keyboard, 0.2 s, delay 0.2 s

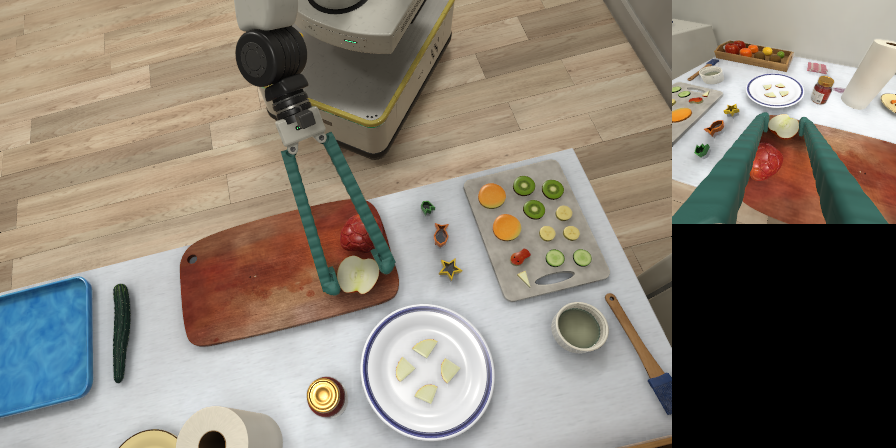R -71 885 285, 28 62 -73, -93 0 -36, 80. Camera 937, -11 91 39, 99 12 0

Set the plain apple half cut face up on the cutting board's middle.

> a9 r16 w2 x1
